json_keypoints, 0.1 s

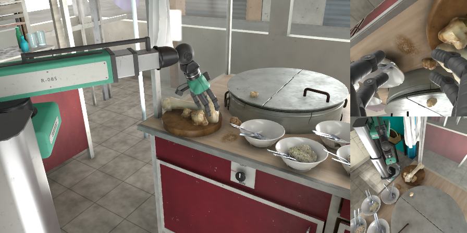R 208 -670 165, 10 -38 -92, 97 23 1, 62, tips 18 -39 147, 18 39 147, -18 39 147, -18 -39 146. Camera -937 -371 707, 89 -13 -44, -17 -99 -4
{"arm": {"points": [196.4, -624.7, 275.2, 168.1, -679.4, 164.3, 248.0, -660.6, 165.0], "thumb": [18.4, -39.3, 146.8], "index": [18.4, 38.8, 146.7], "middle": [-18.4, 38.8, 146.8], "ring": [-18.4, -38.9, 146.2]}}

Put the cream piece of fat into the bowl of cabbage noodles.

{"arm": {"points": [201.9, -676.8, 276.6, 173.0, -735.3, 167.9, 253.3, -717.1, 167.9], "thumb": [18.4, -39.5, 146.8], "index": [18.4, 39.0, 146.2], "middle": [-18.4, 39.0, 146.2], "ring": [-18.4, -39.2, 146.2]}}
